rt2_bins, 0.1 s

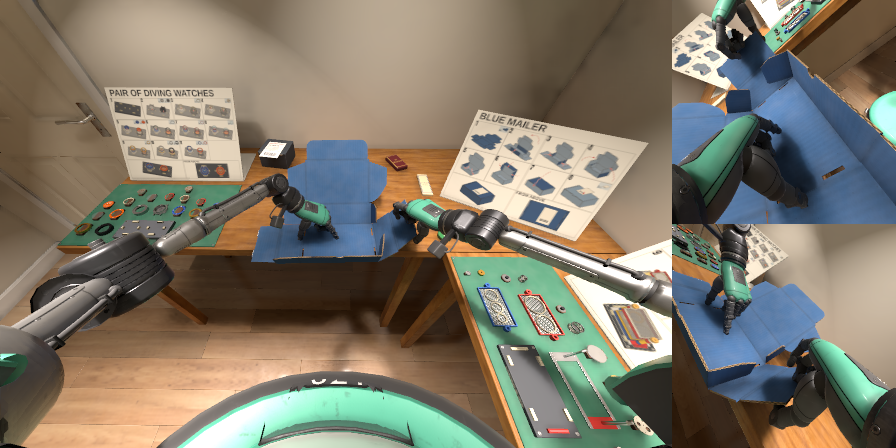R 490 -187 972, 30 19 -94, 78 52 35, 28, tips 16 17 107, 16 76 107, 6 43 74, -10 40 66, -21 39 59. L 518 55 893, 1 0 -100, -3 100 0, 69, tips 16 10 123, 15 -104 124, 6 -43 74, -10 -40 66, -21 -39 60. Base. Head 0 48. Camera 82 0 1450, 66 0 -75, 0 -100 0

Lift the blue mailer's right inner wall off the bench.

0 128 136 132 125 132 142 183 128 128 128 128 128 128 128 128 128 128 128 128 128 128 128 128 128 128 128 128 128 110 128 128 128 128 128 128 128 128 128 128 128 128 128 128 128 128 128 128 128 128
